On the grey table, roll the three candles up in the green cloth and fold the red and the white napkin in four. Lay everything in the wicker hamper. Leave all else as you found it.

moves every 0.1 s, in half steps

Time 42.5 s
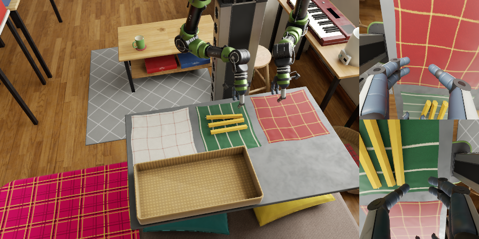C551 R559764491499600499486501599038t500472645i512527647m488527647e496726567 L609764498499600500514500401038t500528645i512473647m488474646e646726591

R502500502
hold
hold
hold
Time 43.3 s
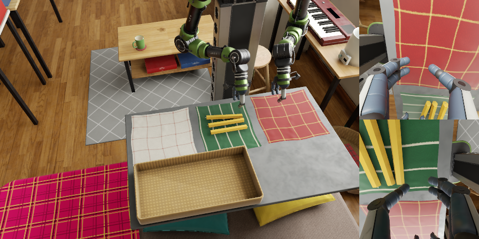C551 R560764491500600500485500599038t500472645i512526647m488527647e496726567 L609764498500600500514500401038t500528645i512473647m488474646e646726591

hold
hold
hold
B499495500
B496484500
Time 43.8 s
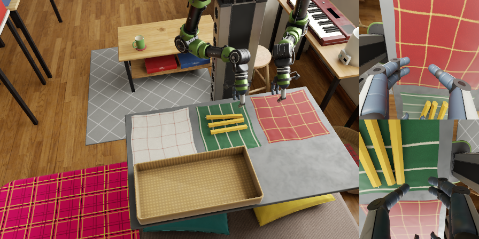C551 R559764491500600500485500599038t500472645i512526647m488527647e496726567 L609764498499600500514500401038t500528645i512473647m488474646e645726591

B491469500
B487456500
B485446500
B483440500
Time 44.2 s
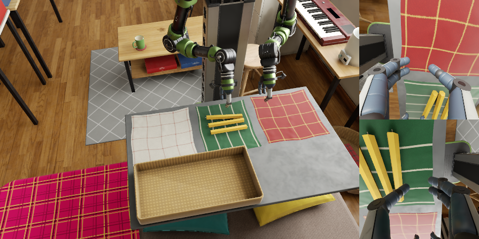C551 R540764492500600500485500599038t500472645i512527647m488527647e479725569 L590764500500600500515500401038t500528645i512473647m488474646e629726592

B481440498
B481445498
B484452501
B489464501
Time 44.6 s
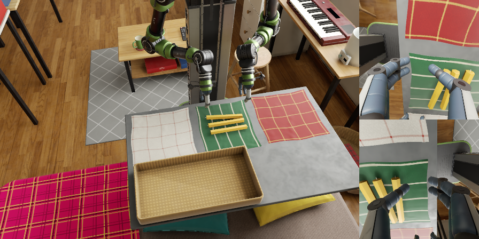C551 R516764494501600500486500599038t500472645i512526647m488527647e452724573 L566764501500600500514500401038t500528645i512473647m488474646e608724597

B494479501
hold
hold
L503506496
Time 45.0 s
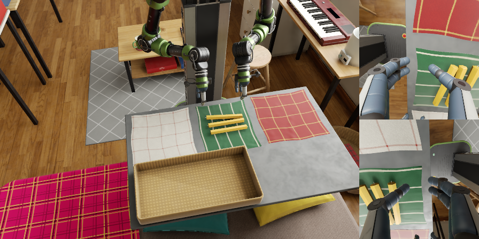C551 R514763496500600499485501599038t500472645i512527647m488527647e446724574 L564764504500600500514500401038t500528645i512473647m488474646e603724600

hold
hold
hold
hold
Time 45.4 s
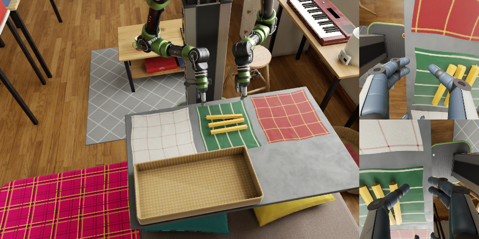C551 R513763495500600500485500599038t500472645i512527647m488527647e446724573 L564764503500600500514500401038t500528645i512473647m488474646e604724599

hold
hold
R503504505 L497504504
hold
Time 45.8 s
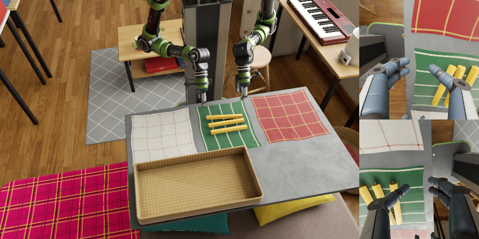C551 R514764495500600500485500599038t500472645i512526647m488527647e446724573 L564764503500600500514500401038t500528645i512473647m488474646e604724599

hold
R512526500 L485524496
R525550494 L472548487
R531564493 L468564483
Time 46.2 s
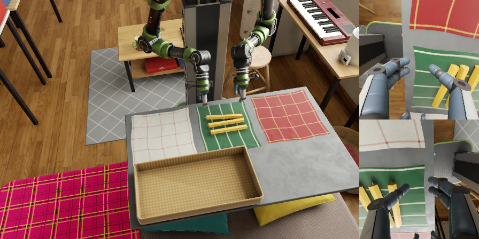C551 R516768494500600500485500599038t500472645i512526647m488527647e447725572 L562768502500600500514500401038t500528645i512473647m488474646e604724597

R525562496 L472560487
R516548502 L483548495
R508534503t500504500i500495500m500495500 L488534500t500497501i500504500m500503501
R504520503t500505500 L496522501t500496501i500505500m500504501
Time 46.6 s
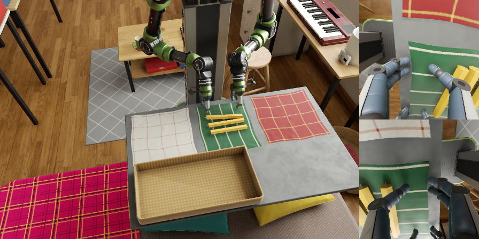C551 R518775494500600500485500599034t500473645i512525647m488525647e448725570 L559775500500600500514500401035t500527645i512474647m488474647e603726594

R502510500i500495500m500495500 L498512498i500505500
R502506498t500505500i500495500m500495500 L499506496t500495500i500505500m500505500
R503506496t500505500i500495500m500495500 L499506496t500494500i500505500m500506500
R503506494t500505500i500495500m500495500 L499506496t500494500i500505500
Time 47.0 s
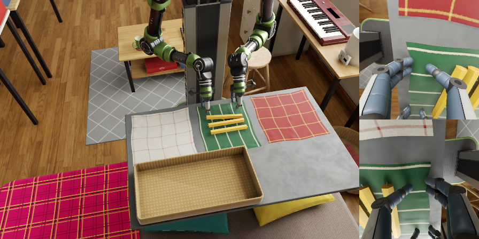C551 R519776492500600500485500599024t500479645i512520647m488520647e449726570 L559776498500600500514500401024t500521646i512480647m488479647e602726594

R503506494t500505500i500495500m500495500 L501506496t500495500i500505500m500506500
R501506496t500505500i500495500m500495500 L501506496t500495500i500505500m500506500
R501506496t500504500i500495500m500495500 L501506496t500495500i500505500m500506500
R501506496t500504500i500495500m500495500 L499506496t500495500i500505500m500506500
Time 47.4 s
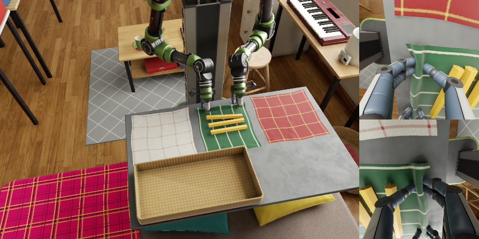C551 R519776491500600500485500599014t500484645i512515647m488515647e450726570 L559776497500600500514500401014t500516645i512485647m488484647e601726593

R503506494t500504500i500495500m500495500 L499506496t500495500i500505500m500506500
R503506494t500504500i500495500m500495500 L499506496t500495500i500505500m500506500
R503506494t500504500i500495500m500495500 L501506496t500495500i500505500m500506500
R503506496t500504501i500495500m500495500 L501508496t500495500i500505500m500506500
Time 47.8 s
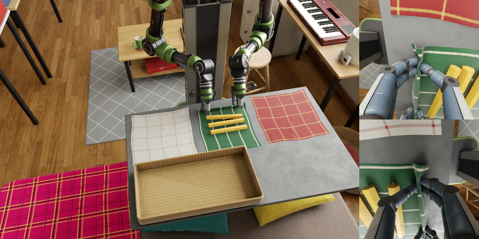C551 R519776489500600500485500599004t500489645i512510647m488510647e452727569 L559776496500600500514500401003t500510645i512490647m488491647e600727592

R501506496t500504501i500495500m500495500 L501508496t500495500i500505500m500506500
Rt500504501i500495500m500495500 Lt500495500i500506500m500506500
R499506504t500505500i500495500m500494500 L499506504t500495500i500506500m500506500
R499502520t500505500i500494500 L497504520t500495500i500506499m500507499
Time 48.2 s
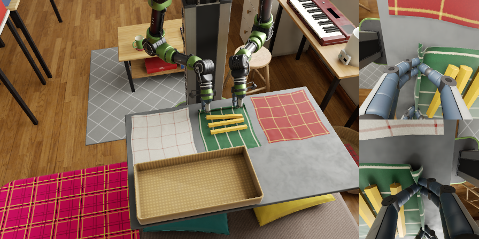C551 R519776489500600500485501599000t500493646i512506647m488508648e453727569 L560775495499600500514500401000t500507646i512494648m488493648e599727592

R496498538t500501499i500494499m500493499 L494498538t500494498i500505498m500506498
R493488560t500506498i500495498m500495498 L491490559t500487494i500510495m500511495
R491478569t500513494i500489495m500490495 L489478569t500481490i500515492m500516492
R495466542t500519491i500486493m500486493 L492466541t500481489i500516492
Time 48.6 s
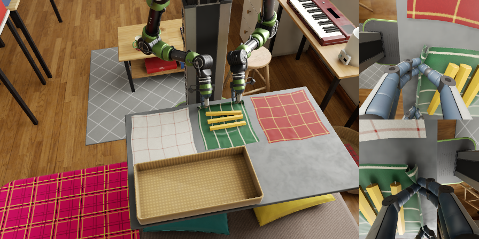C551 R518774495500600499485501599000t500493646i512505648m488505648e446725570 L559774501500600500514500401000t500506647i512495648m488495648e605725595

R502462500t500520490i500485492 L498462500t500481490
R507468457t500519490m500486493 L505468456
R511478431 L509478431
R513486419 L511484419
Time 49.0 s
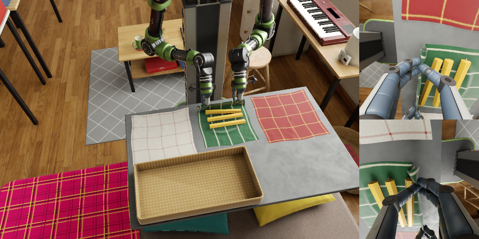C551 R519768490500600500485500599000t500494646i512505648m488505647e451726569 L559768496500600500514500401000t500506646i512496647m488495648e601727593

R512488421 L510488421
R509492445 L506492446
R504496472
L501500496
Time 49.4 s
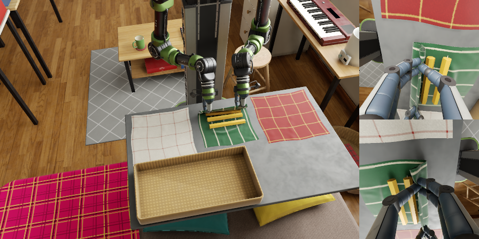C551 R520766480500600500485500599000t500494646i512505648m488505647e460729565 L561766487500600500514500401000t500506646i512496647m488495648e593729585

hold
hold
hold
R504502490 L500504488
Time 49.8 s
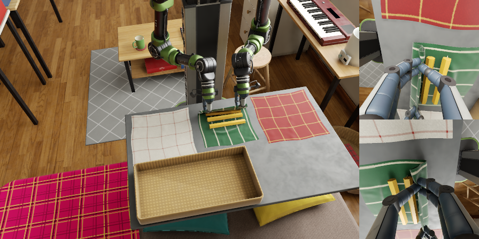C551 R520766480500600500485500599000t500494646i512505648m488505647e460729565 L561766487500600500514500401000t500506646i512496647m488495648e593729585

R504502476 L502504474
R506504459 L505506458
R508508449 L506508450
R511512445 L507512444
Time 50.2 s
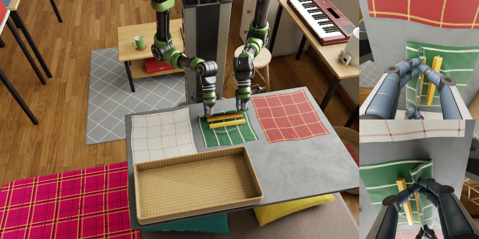C551 R521767473500600500485500599000t500494646i512505648m488505647e464731561 L562767479500600500514500401000t500506646i512496647m488495648e590731581

R509514445 L507512444
R507514455 L505512452
R506510464 L506510464
R503508480 L503508480
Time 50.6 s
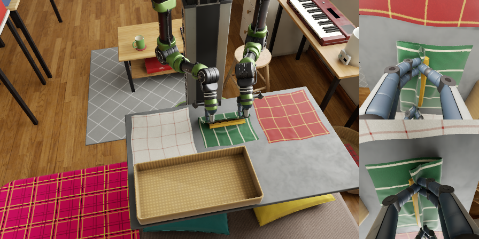C551 R523768465500600500485500599000t500494646i512505648m488505647e470732556 L563768471500600500514500401000t500506646i512496647m488495648e587732574

R501504494 L501504494
R498506514 L498506514
R498508526i500485493 L496508526i500515493
R498508526t500512493i500491495m500492495 L494508525t500488493i500509495m500509495
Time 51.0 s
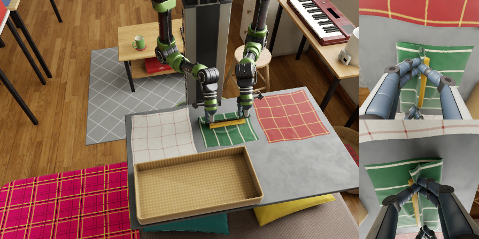C551 R522769466500600500485500599000t500494646i512505648m488505647e469732556 L563769473500600500514500401000t500506646i512496647m488495648e587732574

Rt500499498i500502498m500503498 L496506515t500501498i500498498m500498498
Rt500490499i500509499m500510499 Lt500509499i500490499m500490499
Rt500489500i500511500m500511500 Lt500511500i500488500m500489500
Rt500489501m500510501 Lt500511501m500489500
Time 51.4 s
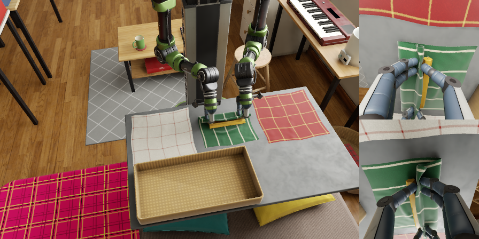C551 R522769467500600500485500599010t500486645i512513647m488513646e468731558 L563769473500600500514500401010t500514645i512487646m488487647e588731576

Rt500495500i500505500m500505500 Lt500505500i500495500m500495500
Rt500499500m500501500 Lt500501500i500499500m500499500
hold
R502504502
L500502502
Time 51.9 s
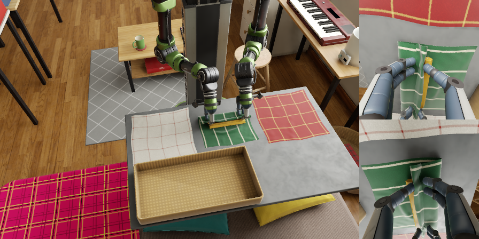C551 R522769467500600500485500599015t500483645i512516646m488516647e468731558 L563769474500600500514500401015t500517645i512484647m488484647e588731576

hold
R500502498 L500502498
R503502482 L501502482
R506502464 L504502464
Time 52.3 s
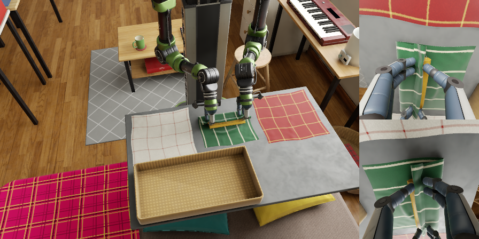C551 R523770466500600500485500599015t500483645i512516646m488516647e469731557 L563769472500600500514500401015t500517645i512484647m488484647e587732575

R508502449 L506502448
R509502445 L507504444
R510510447 L506512446
R507520453 L507520453
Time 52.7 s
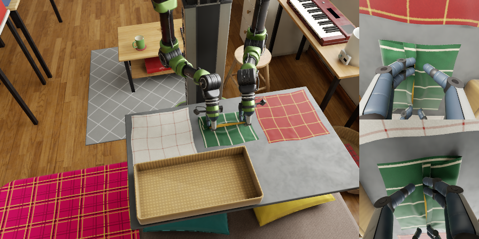C551 R524770457500600500485500599015t500483645i512516646m488516647e474732550 L564770463500600500514500401015t500517645i512484647m488484647e585732567

R507526455 L507526455
R507526457 L507526457
R505518468 L503518468
hold
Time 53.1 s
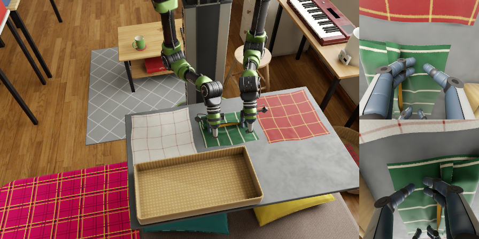C551 R525774450500600500485500599015t500483645i512516646m488516647e477732545 L566774456500600500514500401015t500517645i512484647m488484647e583732561

L498504498
hold
hold
hold
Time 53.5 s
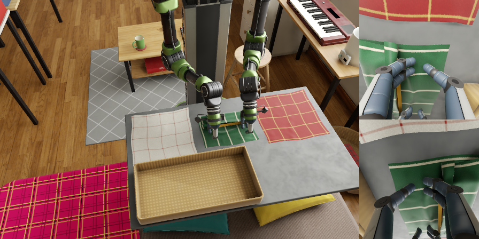C551 R525774449500600500485500599015t500483645i512516646m488516647e478732544 L565774455500600500514500401015t500517645i512484647m488484647e583732560

hold
R501504504 L497504504
R501504504 L497504504
hold
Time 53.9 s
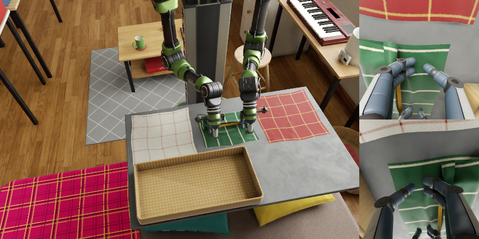C551 R525774449500600500485500599015t500483645i512516646m488516647e478732545 L565774455500600500514500401015t500517645i512484647m488484647e583732561

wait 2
R500492498t500491500i500509500m500509500 L500490498t500508500i500492500m500492500
R499480492502500500500t500489500i500511500m500511500 L503480492502498500500t500511500i500489500m500489500
R499472484 L506472485
R495474479504500501500m500506500 L509474479504500501500
